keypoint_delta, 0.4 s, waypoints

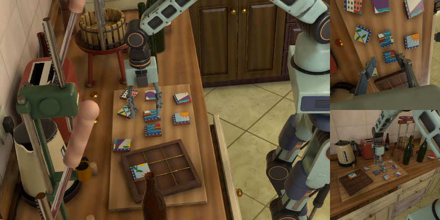R -134 1015 1280, 0 100 0, 99 0 10, 67. Base. Camera 1100, -4 62 78, 100 7 0

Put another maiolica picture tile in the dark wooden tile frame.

R511514662500500512500500490 B500500500
